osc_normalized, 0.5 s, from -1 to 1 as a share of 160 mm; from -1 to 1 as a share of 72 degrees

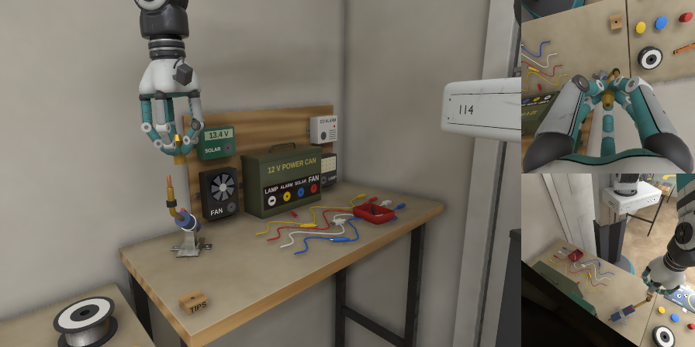R 591 -226 1115, -1 0 -100, 81 -59 0, 13, tips 0 -15 146, 14 -5 145, 8 12 145, -8 12 146, -14 -4 146. Camera 529 363 1194, -14 -96 -23, -99 15 -4

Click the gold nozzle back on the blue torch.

[0.129, -0.014, -0.057, 0.000, 0.000, 0.000, 1.00, 0.000, 0.000, 0.000, 0.000, 0.000, 0.000, 0.000, 0.000, 0.000, 0.000, 0.000, 0.000, 0.000, 0.000, 0.000]
